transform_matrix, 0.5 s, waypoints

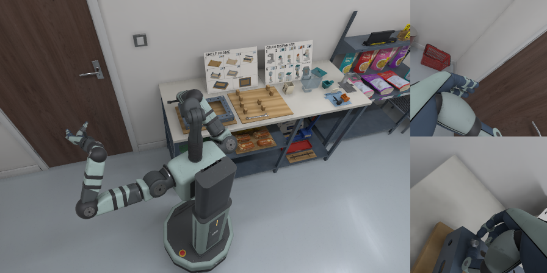R 600 -266 883, 8 -7 -99, 80 -59 10, 10, tips 13 23 91, 14 55 92, 6 37 59, -8 35 53. L 463 396 1182, 93 -38 -5, -34 -88 34, 81, tips 13 10 103, 18 -89 104, 3 -89 105, -11 -90 102. Base. Camera -500 394 2081, 50 -40 -77, -59 -81 4
right matrix: 0.590 0.804 0.079 0.600 0.807 -0.586 -0.065 -0.266 -0.006 0.102 -0.995 0.883; gripper: 0.010; thumb: 0.013 0.023 0.091; index: 0.014 0.055 0.092; middle: 0.006 0.037 0.059; ring: -0.008 0.035 0.053
left matrix: 0.167 -0.341 0.925 0.463 0.295 -0.878 -0.377 0.396 0.941 0.336 -0.046 1.182; gripper: 0.081; thumb: 0.013 0.010 0.103; index: 0.018 -0.089 0.104; middle: 0.003 -0.089 0.105; ring: -0.011 -0.090 0.102
base: 0.000 0.000 0.000

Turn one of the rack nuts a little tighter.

right matrix: 0.591 0.802 0.085 0.600 0.806 -0.588 -0.066 -0.266 -0.003 0.108 -0.994 0.883; thumb: 0.016 0.022 0.089; index: 0.015 0.055 0.092; middle: 0.006 0.037 0.063; ring: -0.008 0.034 0.055
left matrix: 0.171 -0.352 0.920 0.462 0.294 -0.873 -0.388 0.396 0.940 0.337 -0.046 1.182
